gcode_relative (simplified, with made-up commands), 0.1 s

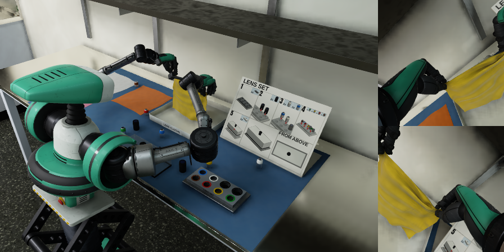R 660 -99 197, 40 9 -91, 90 16 41, 0, tips 15 36 125, 22 50 126, 4 50 125, -13 46 122, -28 49 109. L 660 98 235, 39 -6 -92, -91 15 -39, 0, tips 15 -38 126, 21 -51 126, 3 -52 126, -13 -47 122, -27 -49 109. Base. Camera -395 -943 906, 62 56 -55, 67 -75 0

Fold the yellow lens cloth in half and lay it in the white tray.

T1 G91 G1 X7.5 Y-0.8 Z-8.8 A0.0 B-0.6 C0.0 S0.0
T2 G91 G1 X7.6 Y-0.3 Z-8.1 A0.0 B-0.4 C0.0 S0.0
